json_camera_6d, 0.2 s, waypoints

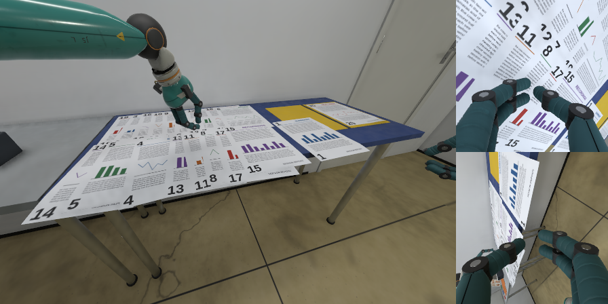R 463 15 338, -57 9 82, 38 91 16, 17, tips 0 -18 145, 12 17 147, -12 17 146. L -103 -97 486, 24 54 81, 48 -79 38, 3, tips 0 10 145, 12 -10 147, -12 -10 147. Base. Head 0 35. Camera 1043, 0 -82 -57
{"right": {"position": [0.463, 0.015, 0.338], "rotation": [0.730, -0.399, 0.554, 0.375, 0.912, 0.163], "gripper": 0.017, "thumb": [0.000, -0.018, 0.145], "index": [0.012, 0.017, 0.147], "middle": [-0.012, 0.017, 0.146]}, "left": {"position": [-0.103, -0.097, 0.486], "rotation": [-0.845, -0.298, 0.443, 0.480, -0.789, 0.384], "gripper": 0.003, "thumb": [0.000, 0.010, 0.145], "index": [0.012, -0.010, 0.147], "middle": [-0.012, -0.010, 0.147]}, "base": [0.000, 0.000, 0.000], "head": [0.000, 0.611]}

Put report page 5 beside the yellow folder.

{"right": {"position": [0.464, 0.015, 0.339], "rotation": [0.731, -0.399, 0.554, 0.375, 0.913, 0.162], "gripper": 0.017, "thumb": [0.000, -0.018, 0.145], "index": [0.012, 0.017, 0.147], "middle": [-0.012, 0.016, 0.146]}, "left": {"position": [-0.103, -0.097, 0.487], "rotation": [-0.845, -0.298, 0.443, 0.480, -0.789, 0.384], "gripper": 0.003, "thumb": [0.000, 0.010, 0.145], "index": [0.012, -0.010, 0.147], "middle": [-0.012, -0.010, 0.147]}, "base": [-0.012, 0.032, -0.028], "head": [0.001, 0.611]}
